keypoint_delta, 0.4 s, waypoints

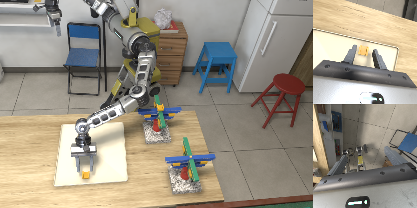R -506 861 1480, 0 100 0, -54 0 84, 110. L -220 1137 728, 8 87 -49, -99 1 -14, 47. Base. Camera 1204, 7 69 72, 100 -10 0

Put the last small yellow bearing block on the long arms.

R500500500 L500539501501499500501499501 B500500500
